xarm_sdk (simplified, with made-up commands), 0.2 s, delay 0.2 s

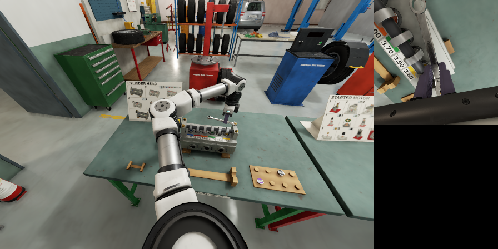R 811 -136 992, 0 -1 -100, 97 -25 0, 14. Base. Camera 252 12 1472, 71 10 -69, 14 -99 0
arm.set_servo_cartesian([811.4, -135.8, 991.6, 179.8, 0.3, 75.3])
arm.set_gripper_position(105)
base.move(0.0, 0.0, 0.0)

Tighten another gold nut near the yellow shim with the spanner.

arm.set_servo_cartesian([798.7, -136.6, 1011.0, 179.0, -0.1, 80.9])
arm.set_gripper_position(2)
base.move(-0.1, 0.0, 0.0)
